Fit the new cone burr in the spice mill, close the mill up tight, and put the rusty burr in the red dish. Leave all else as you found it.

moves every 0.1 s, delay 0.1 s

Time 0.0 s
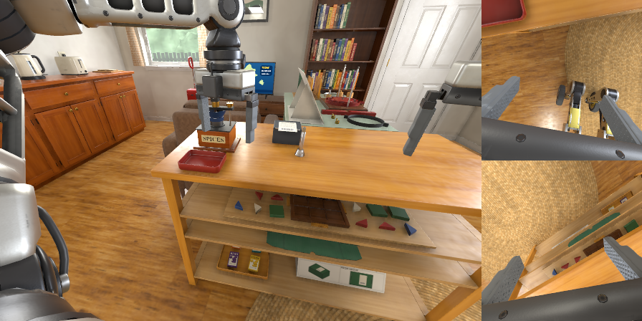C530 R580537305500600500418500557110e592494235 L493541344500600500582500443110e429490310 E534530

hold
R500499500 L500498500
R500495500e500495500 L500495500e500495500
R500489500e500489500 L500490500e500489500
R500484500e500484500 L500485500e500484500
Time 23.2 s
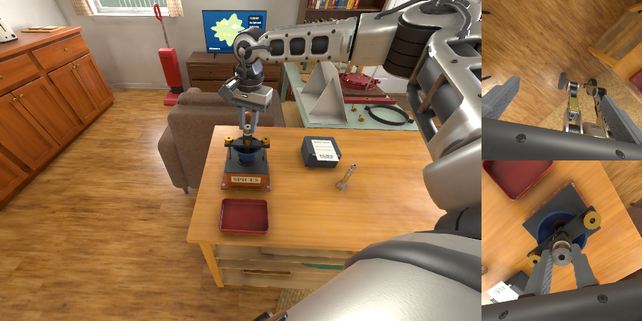C545 R506584361500600500404500528026e568520325 L393535282500600500590500543110e391483210 E473546

R500500500500440500500
R500500500500444500500e500500500
R500500500500465500500
R500500500500487500500
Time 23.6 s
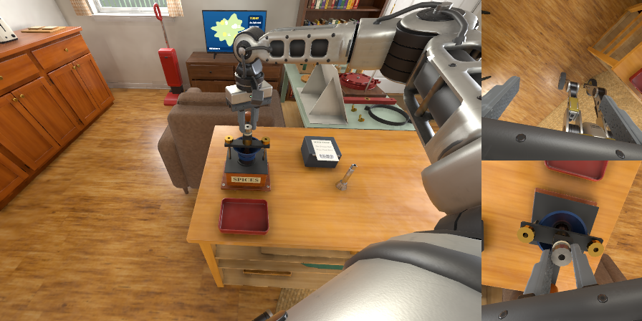C545 R506585362500600500415500448026e568521325 L393535282500600500590500543110e391483210 E473546

hold
hold
R500500500500500500510
R500500500500500500508
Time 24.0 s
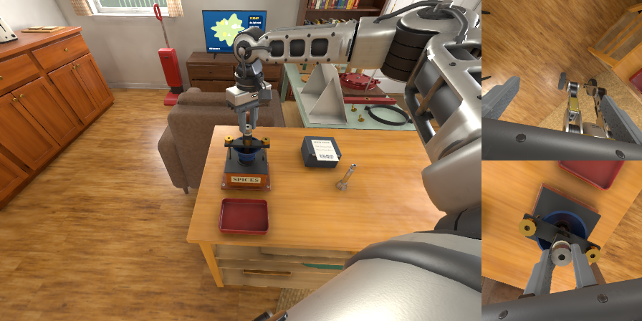C545 R506585361500600500417500444026e568521325 L393535282500600500590500543110e391483210 E473546

hold
hold
R500500500500504500500
R500500500500525500500
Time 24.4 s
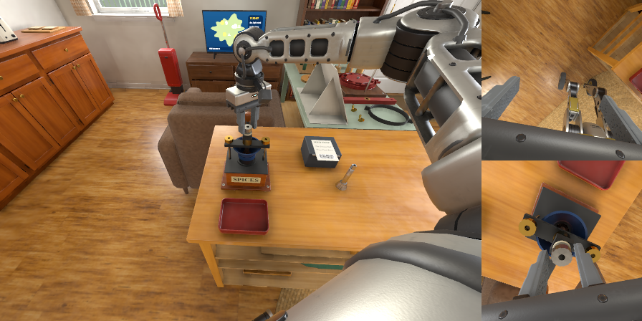C545 R506585361500600500417500444034e568521325 L393535282500600500590500543110e391483210 E473546

R500500500500547500500
R500499500500558500500
R500500500500560500500
R500500500500560500500e499493499
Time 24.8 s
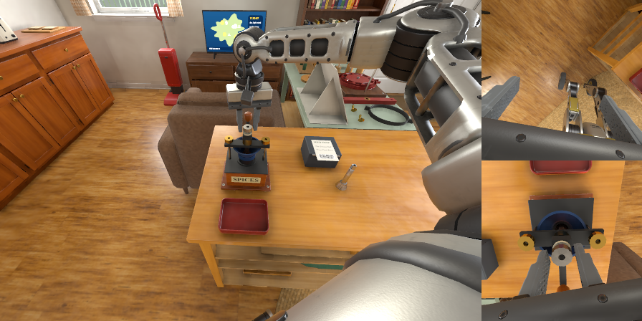C545 R506584362500600500400500510034e568521325 L393535282500600500590500543110e391483210 E473546

R500500500500560500500
R499499500500560500500
R500500500500560500500
R500500500501560500500
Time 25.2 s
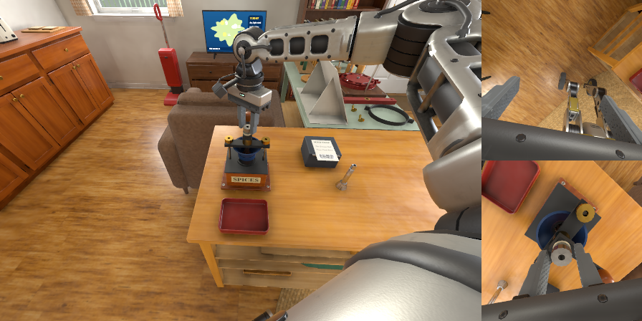C545 R506584361500600500446500584034e567519325 L393535282500600500590500543110e391483210 E473546

R500500500500560500500e500495499
R500500500500560500500
R500500500500560500500
R500501500500560500500
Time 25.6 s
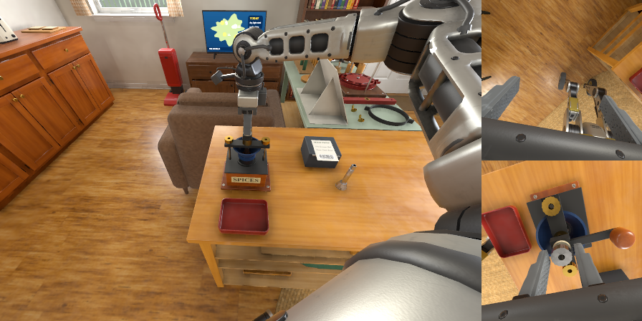C545 R506585362500600500532500595034e567517325 L393535282500600500590500543110e391483210 E473546

R500500500500560500500e498494499
R500499500500560500500
R500499500500560500500
R500500500500560500500
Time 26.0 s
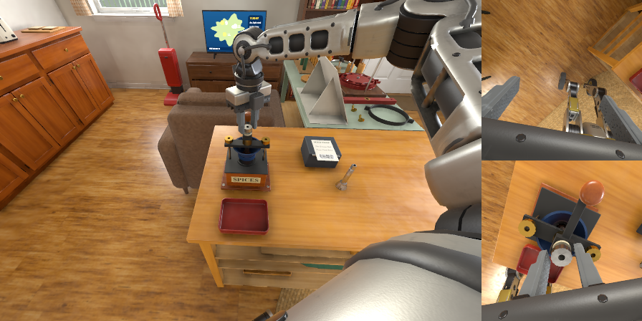C545 R506584361500600500594500534034e567515324 L393535282500600500590500543110e391483210 E473546

R500500500500560500500e498494499
R500500500500559500500
R500500500500559500500
R500500500500560500500e498492498
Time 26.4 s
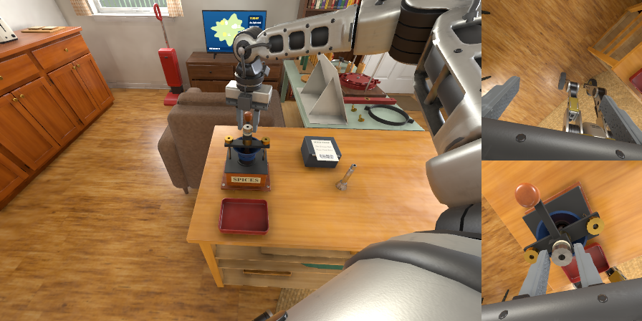C545 R506584362500600500586500449034e566513324 L393535282500600500590500543110e391483210 E473546

R500500499500560500500
R500500500500560499500
R500500500500556500487
R500500500500535500500
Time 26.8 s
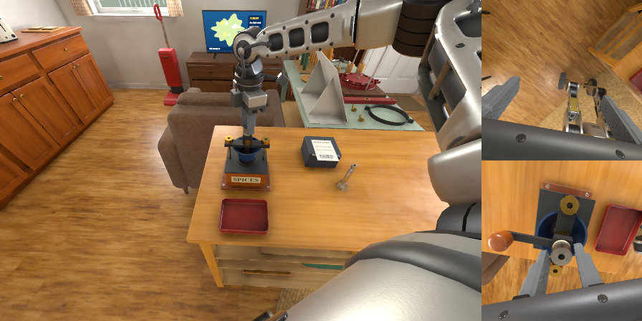C545 R506584361500600500514500401034e565510324 L393535282500600500590500543110e391483210 E473546

R501500500500513500500
hold
R500500500500496500500
R500500500500475500500
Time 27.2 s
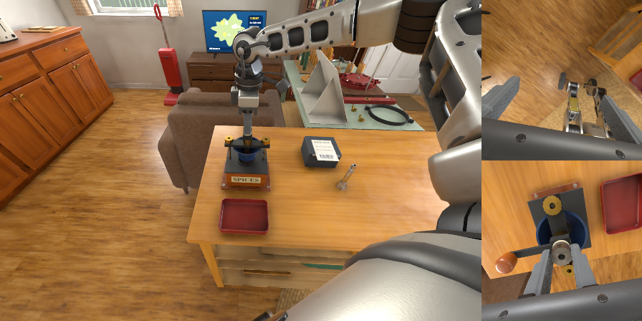C545 R506584361500600500494500400026e565510323 L393535282500600500590500543110e391483210 E473546

R500500500500452500500
R501500500500442500500e502504501
R501500500500441500500
R500500500500440499500
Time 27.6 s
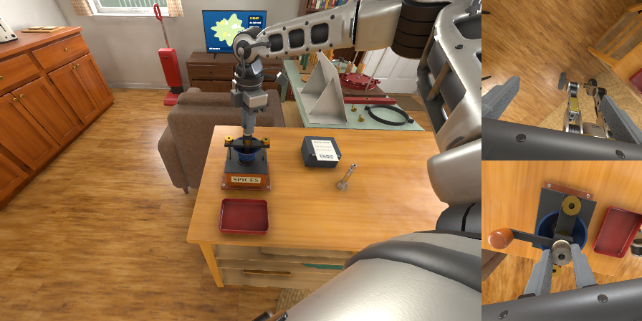C545 R506584361500600500558500419026e566512324 L393535282500600500590500543110e391483210 E473546

R500500500500440499500
R500500500500440500500
R500500500500440500500
R500500500500440500500e500503501
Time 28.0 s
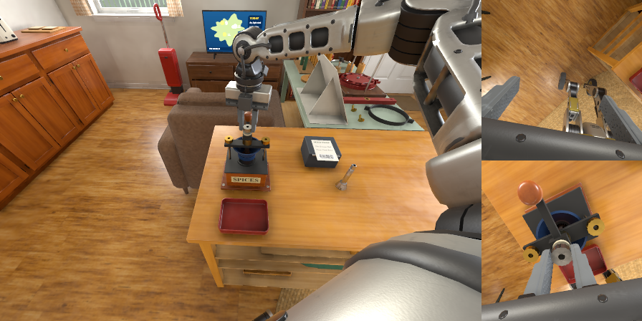C545 R506584361500600500600500495026e567515324 L393535282500600500590500543110e391483210 E473546

R500500500500440500500
R500500500500440500500
R500500500500440500500
R500500500500440500500e499502501
